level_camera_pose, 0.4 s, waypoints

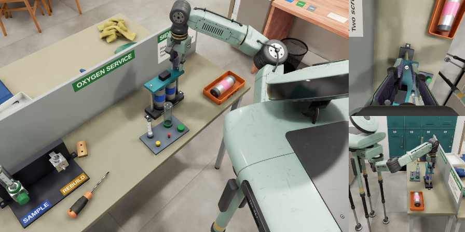R 35 768 899, 0 100 0, 84 0 -55, 19. Base. Camera 961, 2 78 63, 100 -3 0
R509692475500600500584500445019 B500500500

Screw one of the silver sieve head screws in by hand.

R509692475500600501594499534019
